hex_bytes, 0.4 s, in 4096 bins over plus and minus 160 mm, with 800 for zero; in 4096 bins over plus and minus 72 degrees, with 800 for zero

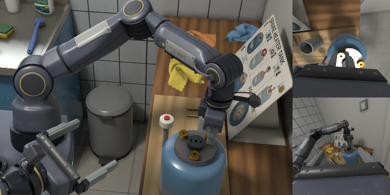R -97 600 538, 70 14 70, 67 21 -71, 110. L 192 792 749, 0 100 0, -28 0 -96, 25. Base. Camera 1773, 1 66 75, 100 -2 0

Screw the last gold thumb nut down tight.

8008008008008008000007EB7D38007FE7FC2C2A40800800800
